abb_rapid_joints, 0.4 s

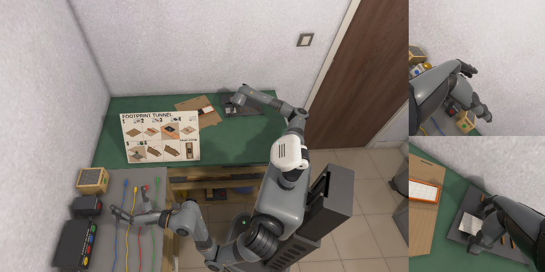R joints -16 76 23 98 -136 82 -110, 458 -590 877, 7 1 -100, 32 -95 1, 37, tips 17 10 113, 27 83 115, 6 44 75, -13 40 67. L joints 23 16 7 138 -6 -69 104, 559 304 1224, 90 -44 5, -43 -90 -5, 96, tips 17 13 122, 29 -106 123, 6 -107 125, -18 -107 121. Torso joints 570. Base. Camera 161 502 2026, 26 -56 -79, -92 -40 -2
T_ROB_R: MoveAbsJ [-16.1,76.0,23.5,98.1,-135.8,82.0,-109.9], vmax, fine, tool0;
T_ROB_R: g_MoveTo 36.5;
T_ROB_R: Set_thumb [17.1,10.2,113.3];
T_ROB_R: Set_index [27.1,82.6,114.9];
T_ROB_R: Set_middle [5.6,44.0,75.1];
T_ROB_R: Set_ring [-13.1,40.2,66.5];
T_ROB_L: MoveAbsJ [22.5,15.8,7.0,138.4,-6.3,-69.5,104.4], vmax, fine, tool0;
T_ROB_L: g_MoveTo 96.0;
T_ROB_L: Set_thumb [16.9,12.6,122.0];
T_ROB_L: Set_index [29.1,-106.0,123.5];
T_ROB_L: Set_middle [5.6,-106.9,124.6];
T_ROB_L: Set_ring [-18.0,-107.0,121.0];
Set_torso [570.1];
Set_base [0.0,0.0,0.0];

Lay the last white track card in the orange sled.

T_ROB_R: MoveAbsJ [-16.2,75.2,22.2,97.8,-136.6,80.3,-109.2], vmax, fine, tool0;
T_ROB_R: Set_thumb [17.2,10.2,113.5];
T_ROB_R: Set_index [27.0,82.5,115.0];
T_ROB_R: Set_middle [5.6,44.0,75.2];
T_ROB_R: Set_ring [-13.1,40.2,66.6];
T_ROB_L: MoveAbsJ [22.5,15.8,6.9,138.3,-6.4,-69.5,104.4], vmax, fine, tool0;
